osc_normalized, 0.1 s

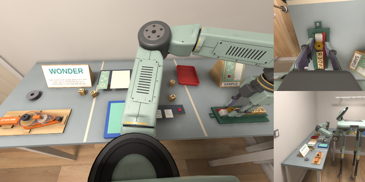R 428 -413 64, 0 0 -100, 100 -7 0, 34. Base. Head -3 52. Camera 231 -4 460, 61 -3 -79, -5 -100 0

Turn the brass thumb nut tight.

[0.002, 0.003, -0.003, -0.003, 0.002, 0.354, 0.44, 0.000, 0.000, 0.000, 0.000, 0.000]
